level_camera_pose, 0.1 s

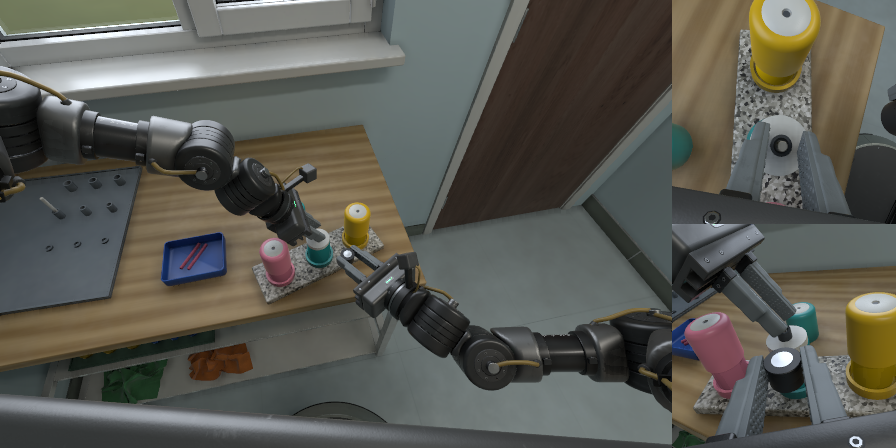R 26 556 320, -65 23 73, 75 0 66, 27. L -42 568 392, 51 85 17, 32 0 -95, 24. Base. Camera 693, 0 81 58, 100 0 0
R507639330435523573575500566027 L490642348551585517532500405024 B500500500

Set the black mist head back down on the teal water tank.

R507639330435523573575500566000
